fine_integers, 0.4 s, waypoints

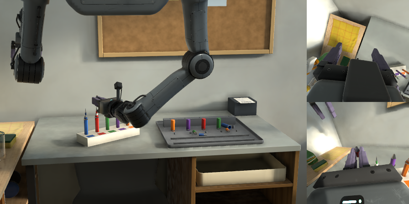R 310 73 175, 86 52 4, 52 -86 0, 13. L 466 368 326, 40 19 -90, 17 -98 -12, 94. Base. Camera -1459 81 579, 96 -13 -23, -14 -99 0
31021,7331,17507,-18730,-5162,-19473,1263,46625,36794,32616,-29056,-2132,-6357,9400,0,0,0

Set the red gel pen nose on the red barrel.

31456,7167,16083,-18744,-5153,-19469,831,46615,36814,32616,-29041,-2106,-6356,9400,-3,9,0
